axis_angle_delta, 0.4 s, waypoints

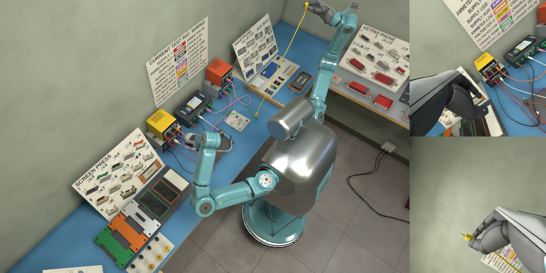R 351 -326 759, 37 87 34, 92 -39 0, 1, tips 17 35 124, 16 56 126, 6 45 63. L 468 310 305, 1 -3 -100, -100 -7 -1, 11, tips 15 -28 125, 15 -66 125, 6 -43 74. Base. Camera 2 798 1474, 34 -41 -85, -78 -62 -1

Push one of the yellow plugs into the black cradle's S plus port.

right position: 0.1 -0.2 -0.1; rotation: 0.51 0.78 -0.37 0.1; gripper: 0.0; thumb: 0.0 0.8 -0.3; index: 0.1 -0.8 -0.3
left position: 0.0 -0.1 0.0; rotation: 0.94 0.34 0.01 0.1; gripper: 1.1; thumb: -0.1 0.0 -0.1; index: 0.0 0.1 0.0; middle: 0.0 0.0 0.0
base: -0.5 5.3 2.3
